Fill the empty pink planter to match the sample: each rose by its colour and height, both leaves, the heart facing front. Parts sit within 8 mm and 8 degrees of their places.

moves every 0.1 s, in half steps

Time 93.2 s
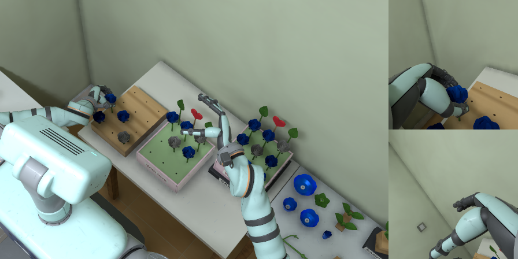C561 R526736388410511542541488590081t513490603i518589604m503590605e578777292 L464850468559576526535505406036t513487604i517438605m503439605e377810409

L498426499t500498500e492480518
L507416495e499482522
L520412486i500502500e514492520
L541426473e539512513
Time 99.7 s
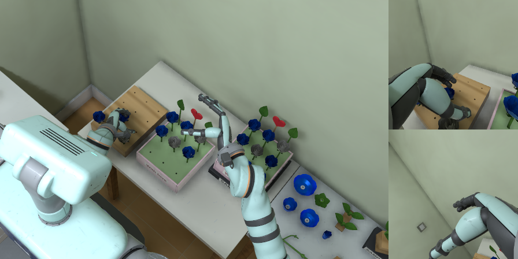C561 R526736388410511542541488590081t513490603i518589604m503590605e578777291 L480845441561574529535508407054t512494605i518428606m503427605e388821398

L399514527504500500500e406466482
L400512525504500500500e409456486
L403512524504500500500e417454484
L410514524504500500500e431460476
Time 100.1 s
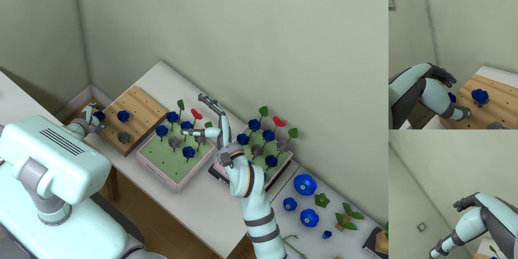C561 R526736388410511542541488590081t513490603i518589604m503590605e578777292 L458848447561573530534510407054t512494605i518428606m503427605e368812395

L424516523504500500500e450472471
L452516519e477490473
L478518515
L493510508
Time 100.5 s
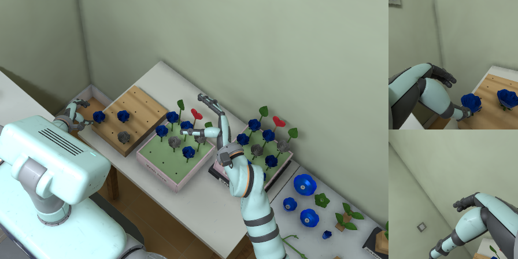C561 R526736388410511542541488590081t513490603i518589604m503590605e578777292 L446853452561573532534512407054t512494605i518428606m503427605e361808390

L499502502
hold
hold
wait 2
L501496498
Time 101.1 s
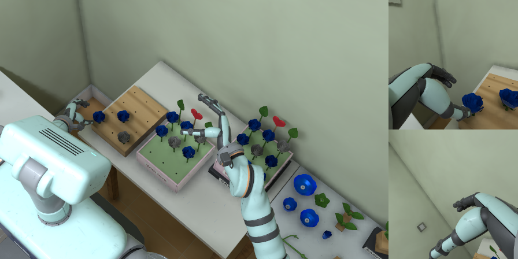C561 R526736388410511542541488590081t513490603i518589604m503590605e578777292 L446853452561573532534512407054t512494605i518428606m503427605e361808390

hold
hold
L499498497
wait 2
L511508502502500501500
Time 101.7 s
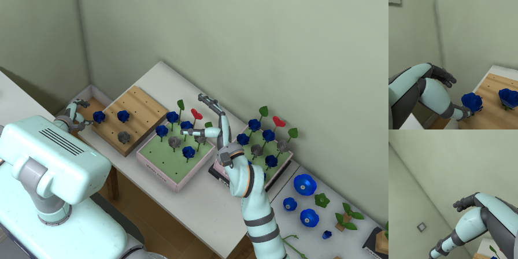C561 R526736388410511542541488590081t513490603i518589604m503590605e578777292 L447853452561573532534512407054t512494605i518428606m503427605e361808390

L524522507
L528528512
L527530513t500497500m500503500
L522524510t500495500i500503500m500505500
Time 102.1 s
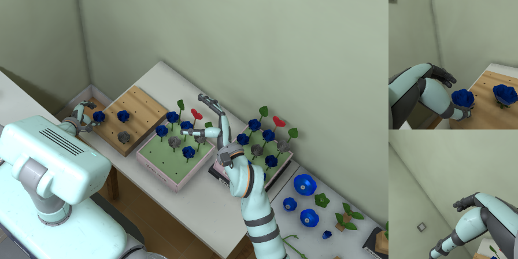C561 R526736388410511542541488590081t513490603i518589604m503590605e578777292 L452860455560573532534513407053t512493605i518428606m503428605e368813391

L515516506502498501500m500505500
L508506502t500496500m500505500
L501498498500500500500t500496500i500503500m500505500
Lt500496500i500504500m500505500
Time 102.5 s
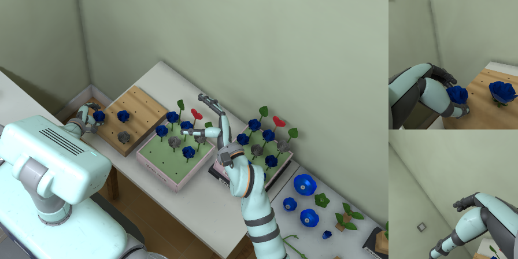C561 R526736388410511542541488590081t513490603i518589604m503590605e578777292 L455862456560573533535514407043t512488605i518431606m503434605e371816391

L498498499t500496500m500505500
Lt500501500i500505500m500505500
Li500506500m500505500
Li500506500m500506500
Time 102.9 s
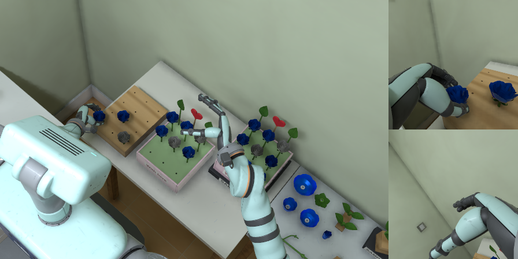C561 R526736388410511542541488590081t513490603i518589604m503590605e578777292 L455862456560573533535513407037t512488605i518437606m503440606e371816391

Li500507500m500500499
L498494499t500499500i500503500m500501500
L498478499t501495499i500503499m500501499e492492509
L498458499i500502499m500502500e489486512
